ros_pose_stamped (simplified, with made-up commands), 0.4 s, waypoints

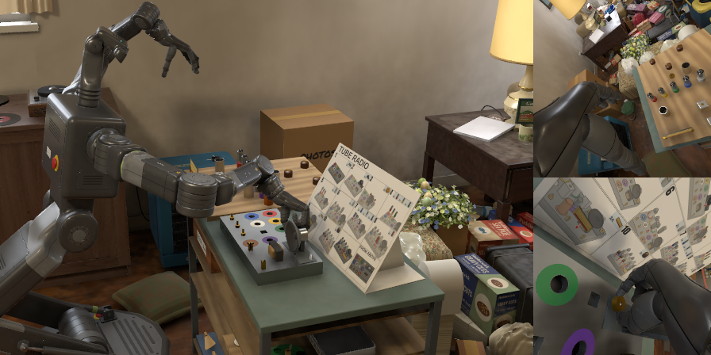R 514 -467 61, -14 -37 -92, 93 -37 1, 8, tips 4 31 124, 18 62 125, 7 45 70, -9 41 62, -21 40 56. L 434 192 404, 0 0 -100, -100 0 0, 96, tips 15 12 123, 21 -106 124, 4 -106 125, -13 -107 122, -28 -104 102. Base. Camera -415 -1997 1006, 44 81 -39, 88 -47 1
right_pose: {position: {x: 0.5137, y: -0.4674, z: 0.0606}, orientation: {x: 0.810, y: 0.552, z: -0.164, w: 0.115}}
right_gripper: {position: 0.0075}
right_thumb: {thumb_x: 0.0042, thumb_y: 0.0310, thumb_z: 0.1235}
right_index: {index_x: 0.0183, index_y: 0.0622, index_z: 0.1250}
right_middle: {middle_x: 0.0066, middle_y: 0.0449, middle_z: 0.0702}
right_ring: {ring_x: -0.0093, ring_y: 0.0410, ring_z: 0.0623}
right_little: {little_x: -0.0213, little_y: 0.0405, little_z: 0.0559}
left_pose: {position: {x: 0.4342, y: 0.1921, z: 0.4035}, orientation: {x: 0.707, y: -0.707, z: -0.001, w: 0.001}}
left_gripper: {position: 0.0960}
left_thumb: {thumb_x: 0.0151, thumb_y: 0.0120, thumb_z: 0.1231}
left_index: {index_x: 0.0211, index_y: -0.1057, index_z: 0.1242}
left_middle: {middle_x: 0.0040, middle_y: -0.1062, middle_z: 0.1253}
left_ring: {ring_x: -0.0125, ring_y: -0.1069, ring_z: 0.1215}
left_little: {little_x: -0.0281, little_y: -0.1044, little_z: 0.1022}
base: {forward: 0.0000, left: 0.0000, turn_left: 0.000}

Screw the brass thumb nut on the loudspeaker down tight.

right_pose: {position: {x: 0.5126, y: -0.4686, z: 0.0598}, orientation: {x: 0.811, y: 0.549, z: -0.165, w: 0.115}}
right_gripper: {position: 0.0080}
right_thumb: {thumb_x: 0.0173, thumb_y: 0.0278, thumb_z: 0.1238}
right_index: {index_x: 0.0153, index_y: 0.0664, index_z: 0.1249}
right_middle: {middle_x: 0.0066, middle_y: 0.0448, middle_z: 0.0698}
right_ring: {ring_x: -0.0093, ring_y: 0.0410, ring_z: 0.0620}
right_little: {little_x: -0.0210, little_y: 0.0405, little_z: 0.0555}
left_pose: {position: {x: 0.4338, y: 0.1919, z: 0.4037}, orientation: {x: 0.707, y: -0.707, z: -0.001, w: 0.001}}
